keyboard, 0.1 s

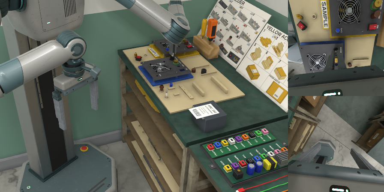R -207 728 940, 0 100 0, -64 0 -77, 128. L 170 931 1788, 0 100 0, 89 0 46, 11. Base. Camera 1027, 1 57 82, 100 -1 0

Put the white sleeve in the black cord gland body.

L> a1 f2 w1 x3
